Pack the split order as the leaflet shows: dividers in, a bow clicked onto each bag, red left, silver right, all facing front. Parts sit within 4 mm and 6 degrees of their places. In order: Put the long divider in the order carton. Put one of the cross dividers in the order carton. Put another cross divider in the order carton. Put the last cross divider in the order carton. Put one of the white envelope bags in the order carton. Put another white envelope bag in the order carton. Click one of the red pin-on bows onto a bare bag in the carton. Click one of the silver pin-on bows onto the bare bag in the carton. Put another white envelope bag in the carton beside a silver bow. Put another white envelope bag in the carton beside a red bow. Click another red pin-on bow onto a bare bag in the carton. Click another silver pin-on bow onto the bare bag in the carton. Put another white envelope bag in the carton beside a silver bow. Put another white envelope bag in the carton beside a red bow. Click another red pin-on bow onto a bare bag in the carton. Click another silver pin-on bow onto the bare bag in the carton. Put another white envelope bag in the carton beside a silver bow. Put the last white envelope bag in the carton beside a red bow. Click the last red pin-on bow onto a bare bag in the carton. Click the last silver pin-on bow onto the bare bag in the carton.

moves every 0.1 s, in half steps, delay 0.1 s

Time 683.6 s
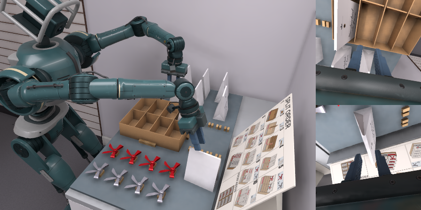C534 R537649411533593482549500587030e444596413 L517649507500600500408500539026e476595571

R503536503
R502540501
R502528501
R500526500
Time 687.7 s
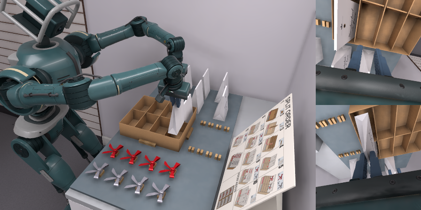C534 R518639459515592536408500539009e442597408 L517649507500600500408500539026e476595571

R501500498
R501508498498502499500
R501516498
R500524497
R501530498
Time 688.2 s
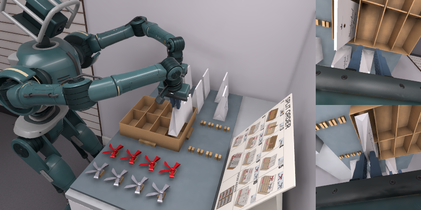C534 R519641459516592535408501540009e442597408 L517649507500600500408500539026e476595571

R500546500
R499560502
R497562500
R498550499
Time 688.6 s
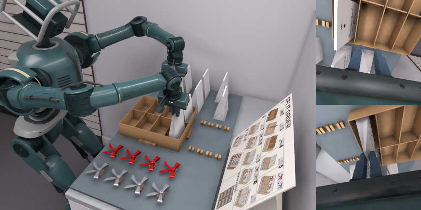C534 R519652459516592535408501540009e443601406 L517649507500600500408500539026e476595571

R497534500
R500522500500502500517
hold
R500502500
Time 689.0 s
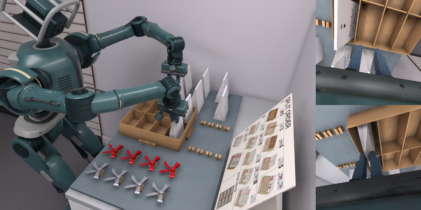C534 R519659459516592535408501540014e443605405 L517649507500600500408500539026e476595571

hold
hold
R500500500
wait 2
R500490500499498502500 L515500489494500500500
R500478500 L535498475489502504500
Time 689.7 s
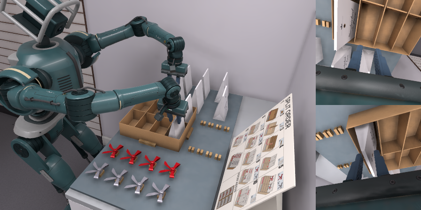C534 R518659459516592535408501540026e443605405 L517649507500600500408500539026e476595571

R500456500e498472506 L560500454481502507500
R500442494498500499500 L581502440474500509474
R498444480494498500500 L581504440474500509500
R497462461490498505500 L567506449478500507500
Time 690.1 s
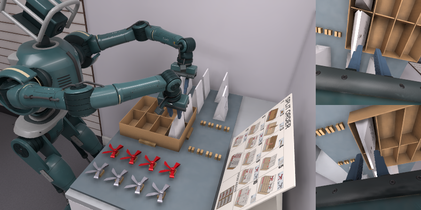C534 R518650459516593534408501539026e443600406 L529649499495599487408500540022e479599560

R496496434484500507500 L543506466486500504500
R495532411478500510500 L520504486493500502500
R492556396475500510500 L507502495
R490568392474500512500
